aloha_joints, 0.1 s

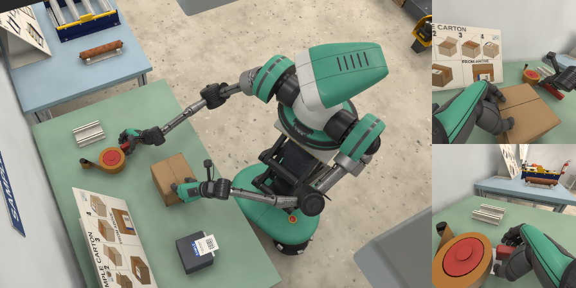R joints 33 42 -11 81 -3 -86 119, 576 -556 32, 51 -18 -84, -32 -95 0, 49, tips 15 15 124, 21 79 126, 4 79 125, -12 80 122, -27 82 109. L joints 67 -1 -54 69 58 -52 42, 563 -224 138, -25 -63 -73, -92 39 -1, 23, tips 16 -20 124, 15 -73 126, 6 -43 74, -9 -41 66, -21 -39 60. Torso joints 223. Base. Camera 1021 292 1577, -41 -32 -86, -67 74 5
[1.161, -0.019, -0.950, 1.197, 1.005, -0.913, 0.734, 0.24, 0.016, -0.020, 0.124, 0.015, -0.073, 0.126, 0.006, -0.043, 0.074, -0.009, -0.041, 0.066, -0.021, -0.039, 0.060, 0.581, 0.730, -0.199, 1.407, -0.045, -1.503, 2.078, 0.52, 0.015, 0.015, 0.124, 0.021, 0.079, 0.126, 0.004, 0.079, 0.125, -0.012, 0.080, 0.122, -0.027, 0.082, 0.109, 0.223, 0.000, 0.000, 0.000]

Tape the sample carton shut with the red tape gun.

[1.158, -0.025, -0.956, 1.183, 1.001, -0.908, 0.728, 0.24, 0.011, -0.021, 0.124, 0.015, -0.072, 0.126, 0.006, -0.043, 0.074, -0.009, -0.041, 0.067, -0.021, -0.039, 0.059, 0.585, 0.729, -0.200, 1.402, -0.045, -1.501, 2.077, 0.41, 0.015, 0.020, 0.124, 0.021, 0.074, 0.125, 0.004, 0.075, 0.125, -0.012, 0.075, 0.122, -0.027, 0.078, 0.109, 0.223, 0.000, 0.000, 0.000]
